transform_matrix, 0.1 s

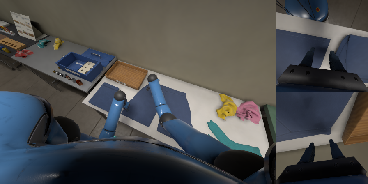R 687 -50 113, 55 -14 -82, 26 97 1, 50. L 372 179 83, 0 0 -100, 25 97 0, 50. Base. Head 10 58. Camera 98 12 833, 52 9 -85, 17 -99 0
right matrix: -0.791 0.258 0.554 0.687 0.215 0.966 -0.143 -0.050 -0.573 0.006 -0.820 0.113; gripper: 0.050
left matrix: -0.967 0.254 0.003 0.372 0.254 0.967 0.002 0.179 -0.002 0.003 -1.000 0.083; gripper: 0.050
base: 0.000 0.000 0.000
head: 0.173 1.012

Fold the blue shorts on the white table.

right matrix: -0.791 0.258 0.554 0.687 0.215 0.966 -0.143 -0.050 -0.572 0.006 -0.820 0.105
left matrix: -0.967 0.254 0.001 0.371 0.254 0.967 0.002 0.179 0.000 0.003 -1.000 0.082
